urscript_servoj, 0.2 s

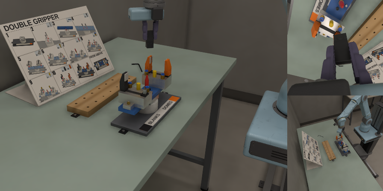R joints 0 23 16 101 -26 67 -132, 532 102 258, 0 0 -100, 73 68 0, 21. Torso joints 575. Base. Camera 97 1002 549, 41 -79 -45, -88 -47 2
servoj([-0.0065, 0.4040, 0.2753, 1.7614, -0.4466, 1.1612, -2.3077])
rq_move(181)
set_torso([0.575])
set_base([0.000, 0.000, 0.0000])

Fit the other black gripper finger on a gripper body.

servoj([-0.0263, 0.3879, 0.3542, 1.7461, -0.4815, 1.2128, -2.4904])
rq_move(255)
